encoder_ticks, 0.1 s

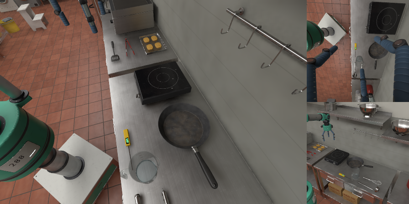R joints -51 -2 19 88 0 75 51, 417 481 543, 0 0 -100, 0 100 0, 128. Torso joints 252. Camera 839 183 739, -34 48 -81, 87 49 -7
1466,2025,2266,3046,2048,2904,2630,128,252

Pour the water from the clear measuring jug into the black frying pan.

1466,2025,2266,3046,2048,2904,2630,128,252
